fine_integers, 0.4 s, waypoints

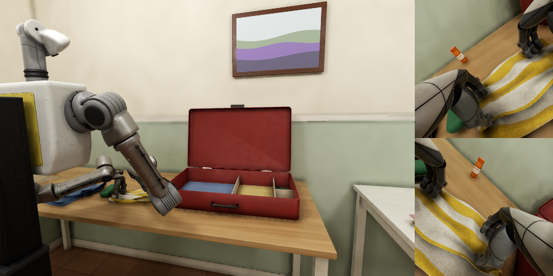R 563 -87 22, 0 1 -100, 95 31 0, 46, tips 13 19 134, 25 81 135, 6 81 135, -11 81 131. L 509 86 22, 0 0 -100, -98 -21 0, 45, tips 14 -20 134, 25 -81 135, 7 -82 136, -11 -82 131. Base. Camera -506 -756 509, 95 29 -14, 29 -96 -2
56263,-8747,2187,-18373,-25443,-64,4613,1342,1910,13386,2501,8142,13529,637,8143,13540,-1138,8132,13098,50934,8589,2232,24441,-19707,-16,4531,1350,-1994,13448,2462,-8108,13528,662,-8181,13579,-1145,-8151,13110,0,0,0

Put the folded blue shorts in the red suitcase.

54418,-9240,2157,-18376,-25445,-66,4511,1343,2011,13386,2487,8146,13496,608,8110,13498,-1134,8138,13094,49539,8242,2163,24439,-19706,-25,4547,1341,-1955,13454,2444,-8157,13524,595,-8206,13507,-1140,-8145,13112,1,-24,0
